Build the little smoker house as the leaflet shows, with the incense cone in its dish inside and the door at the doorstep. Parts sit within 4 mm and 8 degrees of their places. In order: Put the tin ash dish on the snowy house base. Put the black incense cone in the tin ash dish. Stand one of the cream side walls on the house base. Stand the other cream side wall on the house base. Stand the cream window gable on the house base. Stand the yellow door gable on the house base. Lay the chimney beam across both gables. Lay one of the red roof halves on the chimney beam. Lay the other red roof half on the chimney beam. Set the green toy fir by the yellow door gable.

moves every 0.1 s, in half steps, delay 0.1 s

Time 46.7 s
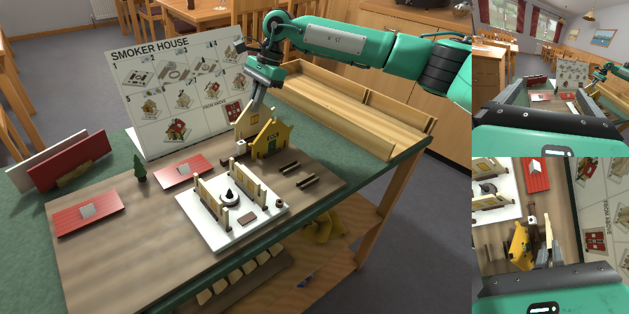C539 R508595420471594481443499582008e608554388 L436549278477506597597492524110e440570135

R469442424
R460454410
R459464407497498499500
R458470405
R459476402
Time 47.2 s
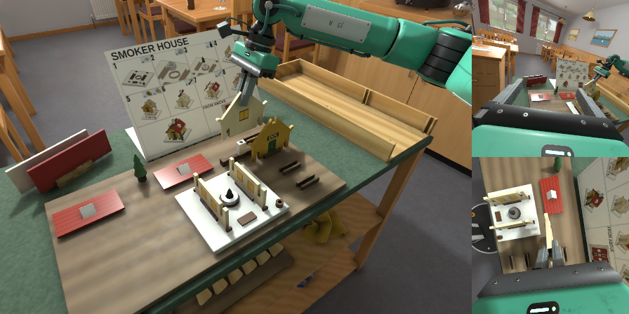C539 R500583401471594481443499582008e605551389 L436549278477506597597492524110e440570135

R459482402
R459488404
R460496410
R466504423
R480514448e473500499
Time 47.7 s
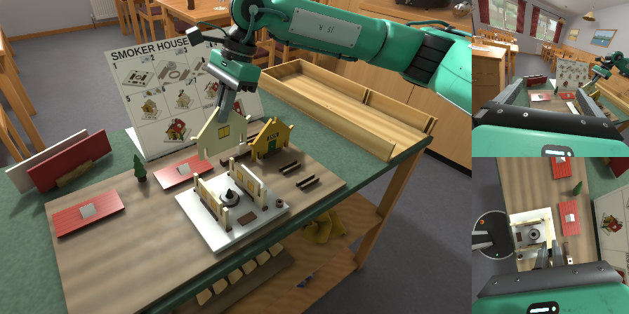C539 R489580376472594481443500582008e595551389 L436549278477506597597492524110e440570135

R492522473e488506499
R499516489e493506499
hold
hold
R502496499500500500500
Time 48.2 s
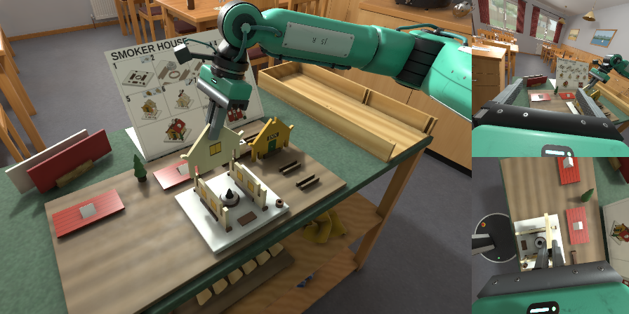C539 R486584369472594480442500582008e593552389 L436549278477506597597492524110e440570135

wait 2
R503500501
R504502500
R504506500500502500500
R504508498
R504510498
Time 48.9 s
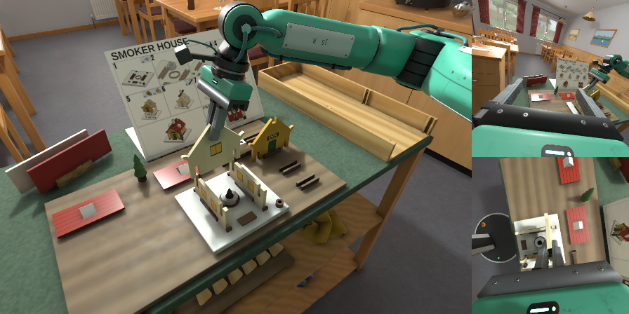C539 R486584369472594480443500582008e593553389 L436549278477506597597492524110e440570135

R502510499
R502508499
R502508499
R502508499
R502510499
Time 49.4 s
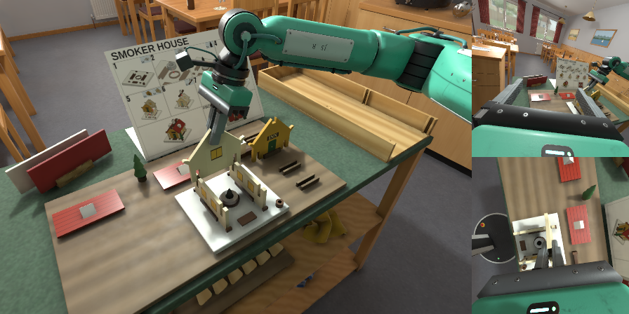C539 R486587369472594480443500582008e593554389 L436549278477506597597492524110e440570135

R502510499
R502508499
R502508499
R502510499
R504510498
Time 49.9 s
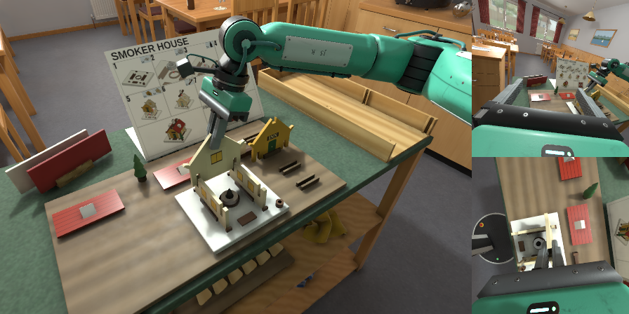C539 R486590369472594480443500582008e594555389 L436549278477506597597492524110e440570135

R504508498
R502508499
R502510499
R502510499
R502508499
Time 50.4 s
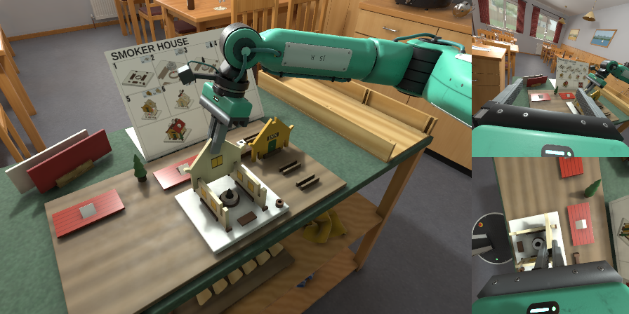C539 R486593369472594480443500582008e594556388 L436549278477506597597492524110e440570135

R502508499
R502508499
R502510499
R502510499
R502510499
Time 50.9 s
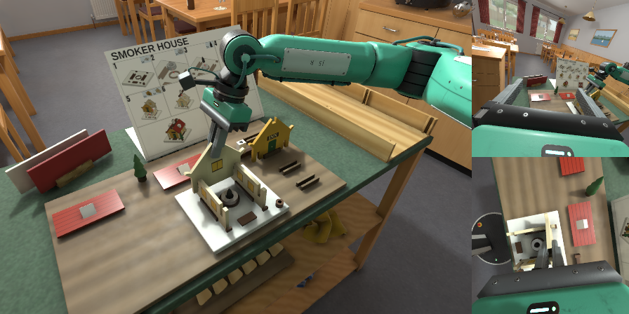C539 R486596369472594480443500582008e594558388 L436549278477506597597492524110e440570135

R502508499
R502508499
R502508499
R502508499
R502508499
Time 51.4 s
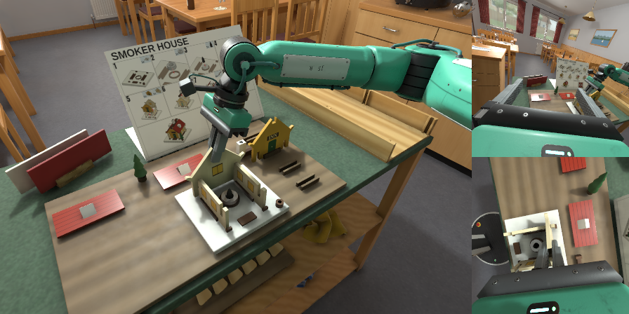C539 R486599369472594480443500582008e594559388 L436549278477506597597492524110e440570135

R502508499
hold
hold
R502498499
hold
hold
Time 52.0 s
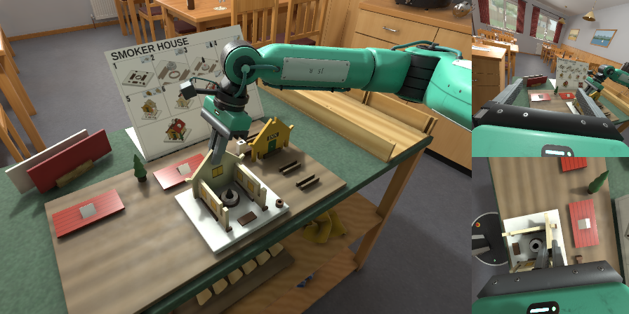C539 R486600369472594480443500582008e595559388 L436549278477506597597492524110e440570135

hold
hold
hold
R502498499500500500511
hold
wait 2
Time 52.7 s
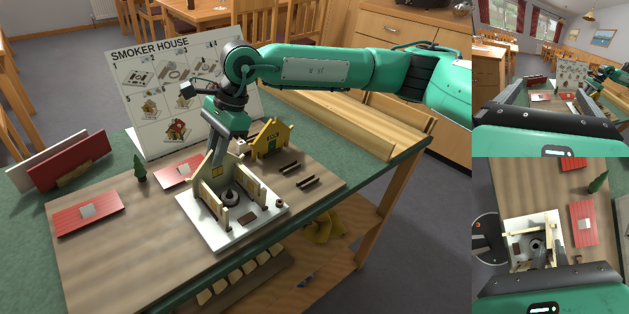C539 R486600369472594480443500582019e594559388 L436549278477506597597492524110e440570135

R507484501
R514460507
R523442516
R532440527502500499500
R546450542
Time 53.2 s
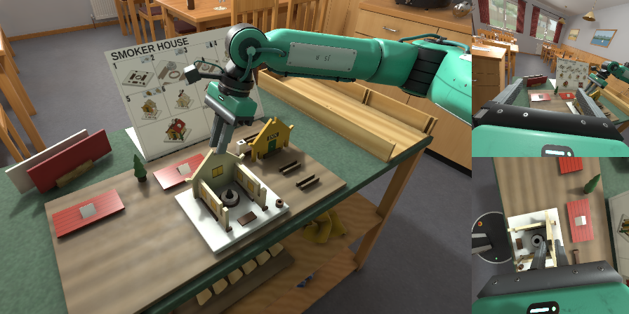C539 R490592371472594481443500582019e597556388 L436549278477506597597492524110e440570135

R564464561
R575478571499500498500
R578486576501500497500
R579492578501500497510
R579498580
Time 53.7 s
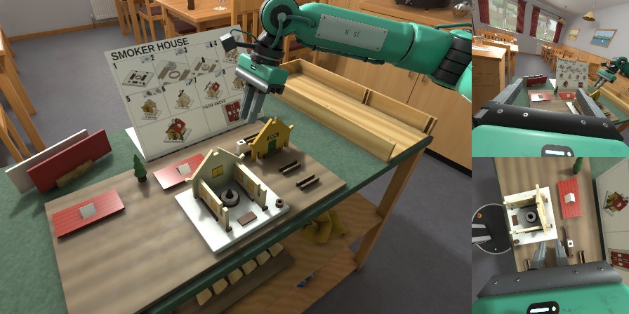C539 R507585389473595482443500582019e611552388 L436549278477506597597492524110e440570135

R578504576501500497500
R572512573
R555522556
R530532532502500499500e520496495
R511528510e502502499
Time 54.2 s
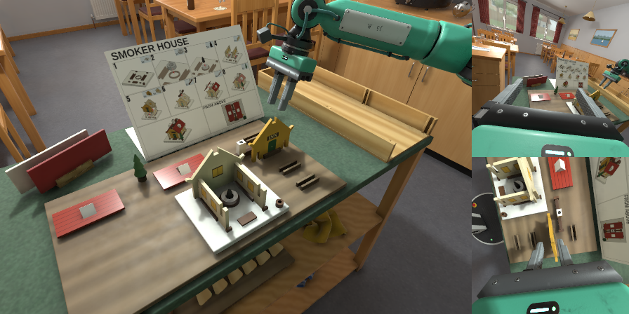C539 R524589407474595482443500582029e625551385 L436549278477506597597492524110e440570135

Re500500500
hold
hold
hold
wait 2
R498498496
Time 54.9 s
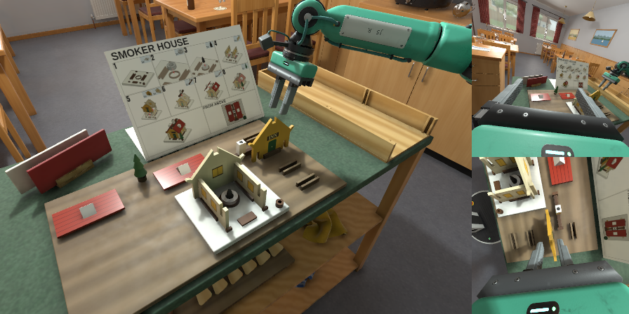C539 R525591408474595482443500582029e626551385 L436549278477506597597492524110e440570135

hold
R501498497
hold
hold
R497516495
R491536491501498502500
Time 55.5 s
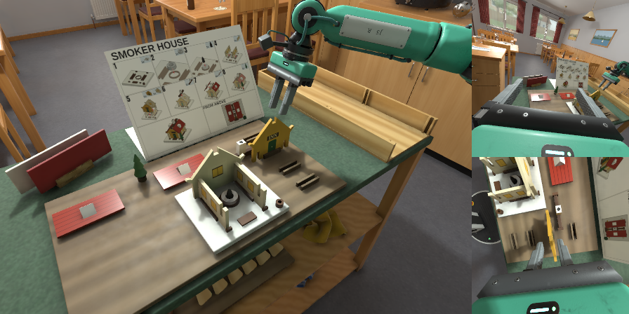C539 R524592407474595483443500582029e626551385 L436549278477506597597492524110e440570135

R488546488
R489546490
R491536491
R495524494
R497512495
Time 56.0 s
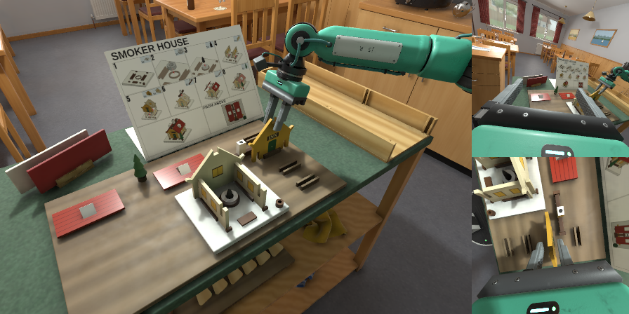C539 R521603405474595482442499582029e625554385 L436549278477506597597492524110e440570135

hold
hold
R500498500500500500471
hold
hold
hold
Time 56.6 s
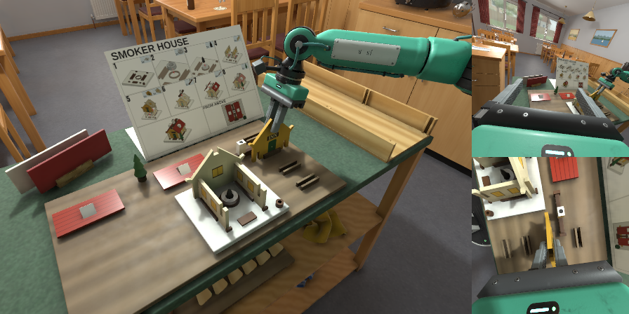C539 R521604405474595482442499582008e624555385 L436549278477506597597492524110e440570135

R501494497
R501480497
R501460497
R498438490
R493422477
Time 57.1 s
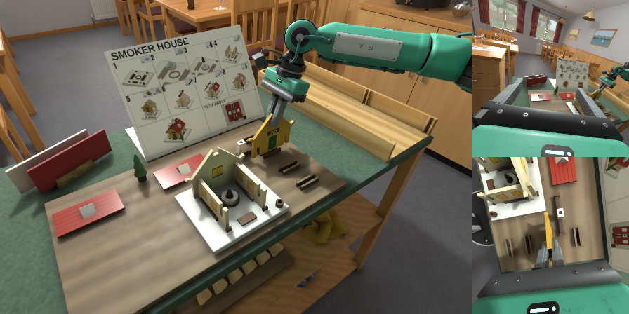C539 R521597404474595482442499582008e624553385 L436549278477506597597492524110e440570135

R483418455
R477426436
R472440421
R470452412
R467462407
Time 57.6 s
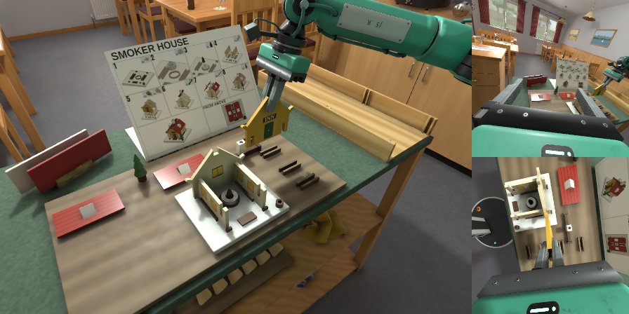C539 R515579387474595483442499582008e619549387 L436549278477506597597492524110e440571135

R467470405
R467478405e460494508
R467486405e455492508
R467496401
R468506404
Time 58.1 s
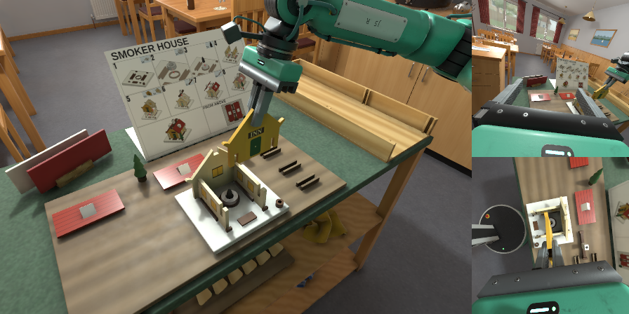C539 R507575365474595483442499582008e611548388 L436549278477506597597492524110e440570135

R471518419
R479532437499500498500
R490538465
R498532486
R503518496
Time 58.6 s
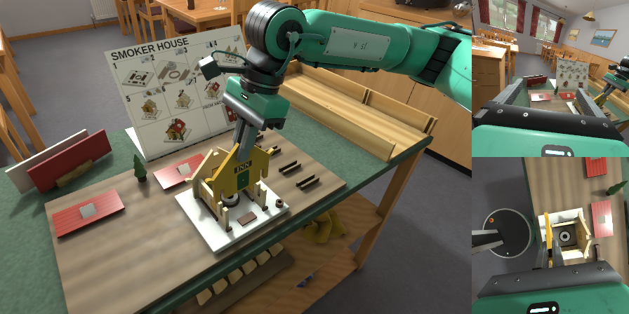C539 R501582348475595482442500582008e600551389 L435549278477506597597492524110e440570135

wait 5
R503498501
hold
hold
hold
R502502499
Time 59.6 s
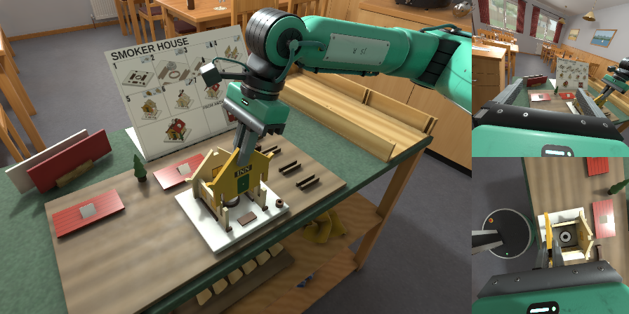C539 R501583348475595482442500582008e600552389 L436549278477506597597492524110e440570135

R504506498498500501500
R504508498
R502508499
R502508499
R502510499
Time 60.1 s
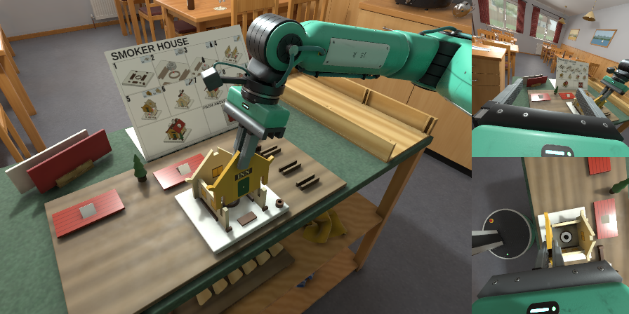C539 R501585348475595481442501582008e601553389 L436549278477506597597492524110e440570135

R502510499
R502510499
R502508499
R502508499
R502510499
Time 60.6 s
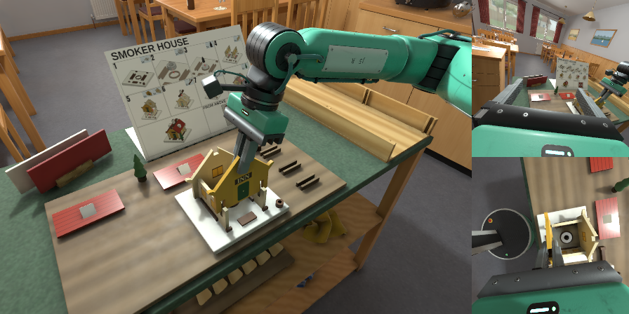C539 R501588348475595482442501582008e601554389 L436549278477506597597492524110e440570135

R502510499
R502510499
R502508499
R502508499
R502510499
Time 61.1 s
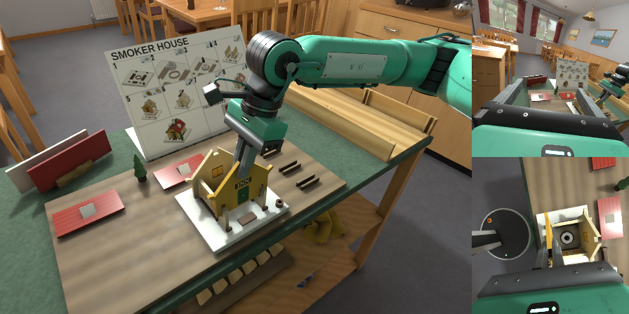C539 R501591348475595482442501582008e602556388 L436549278477506597597492524110e440570135

R504510498
R504510498
R502510499
R502510499
R502508499
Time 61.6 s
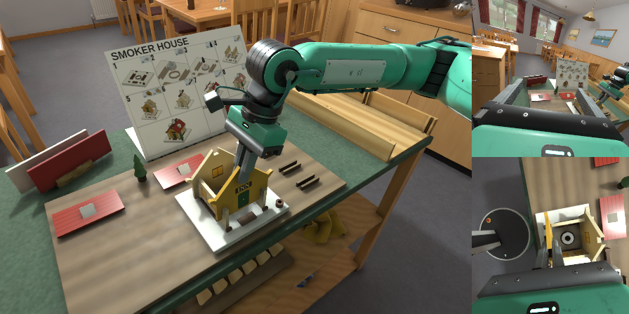C539 R501595348475595481442501582008e602557388 L436549278477506597597492524110e440570135

R502508499
R502510499
R502510499
R502510499
R502508499
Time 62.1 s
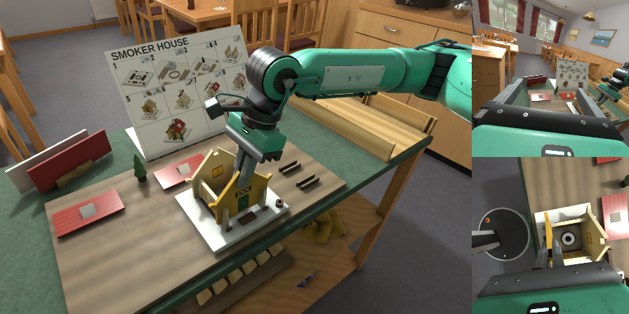C539 R501597348475595482442501582008e603558388 L436549278477506597597492524110e440570135

R502510499
R502510499
R502508499
R502508499e500498500
R502506499
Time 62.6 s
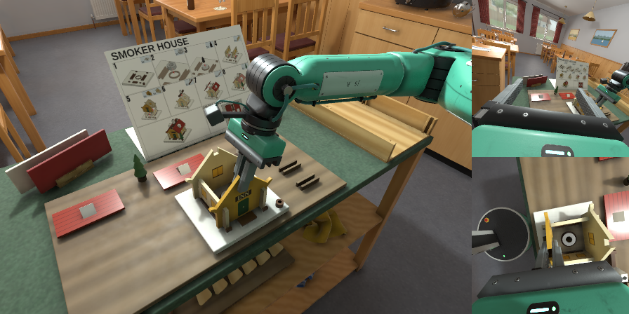C539 R501600348475595481442501582008e603559388 L436549278477506597597492524110e440570135

R502498499
hold
hold
hold
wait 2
R502498499500500500511
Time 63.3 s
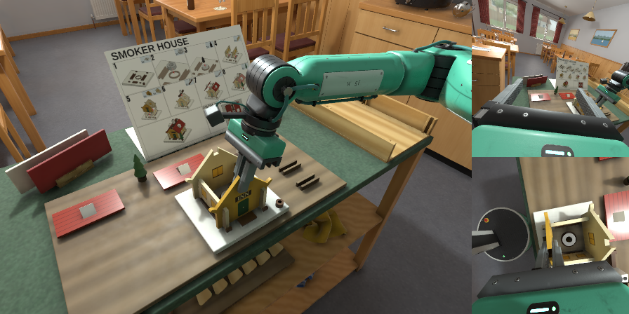C539 R501600348475595481442501582008e603559388 L436549278477506597597492524110e440570135

hold
hold
hold
R502496499
R508478503
R513454509
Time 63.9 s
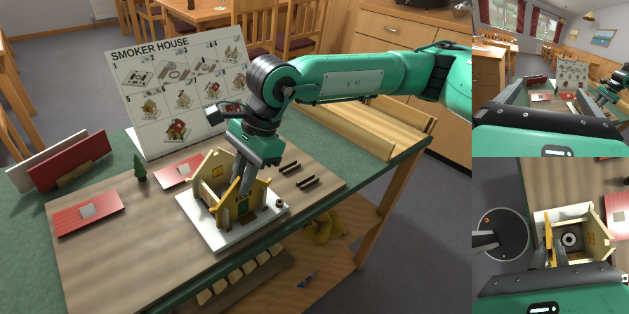C539 R501600348475595481442501582019e603559388 L436549278477506597597492524110e440570135

R517444517
R516450525
R513470551
R511492579
R507508596
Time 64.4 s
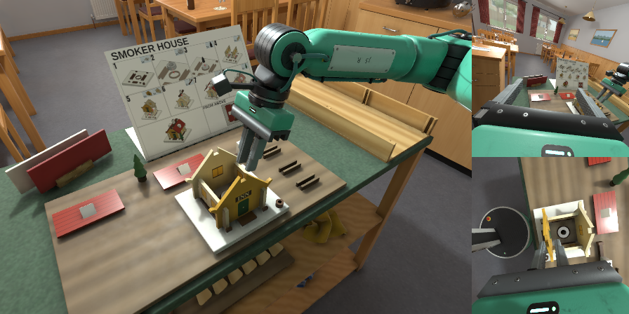C539 R504589355475595482442501582019e607554388 L436549278477506597597492524110e440570135

R506516599501502502517
R506522599501502502500
R506526597
R504530598
R503534596
